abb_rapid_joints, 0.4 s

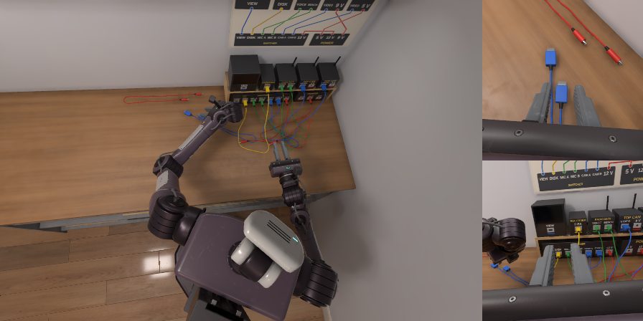R joints 2 30 -34 135 1 -35 25, 489 0 259, 83 55 -9, 56 -83 0, 20. L joints 34 27 -28 80 -28 -108 120, 587 363 68, 10 70 -71, 99 -15 0, 29. Torso joints 640. Base. Camera 42 93 1149, 34 2 -94, 39 -91 12
T_ROB_R: MoveAbsJ [1.8,29.7,-33.8,135.3,1.0,-34.9,24.6], vmax, fine, tool0;
T_ROB_R: g_MoveTo 20.2;
T_ROB_L: MoveAbsJ [34.2,26.9,-27.8,80.5,-28.4,-108.4,119.5], vmax, fine, tool0;
T_ROB_L: g_MoveTo 28.6;
Set_torso [640.2];
Set_base [0.0,0.0,0.0];

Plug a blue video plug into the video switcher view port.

T_ROB_L: MoveAbsJ [34.4,27.1,-29.0,78.8,-27.7,-107.0,120.3], vmax, fine, tool0;
Set_base [0.1,0.0,0.0];
